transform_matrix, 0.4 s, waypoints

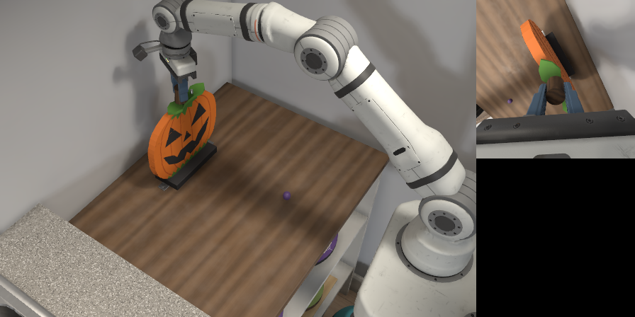R 742 -59 264, 0 0 -100, 84 -54 0, 27. Base. Camera 106 820 1168, 32 -60 -73, -88 -48 0
matrix: 0.541 0.841 -0.003 0.742 0.841 -0.541 0.002 -0.059 0.000 -0.003 -1.000 0.264; gripper: 0.027
base: 0.000 0.000 0.000

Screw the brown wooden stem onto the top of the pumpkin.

matrix: 0.890 0.456 -0.003 0.743 0.456 -0.890 0.002 -0.059 -0.002 -0.003 -1.000 0.264; gripper: 0.017
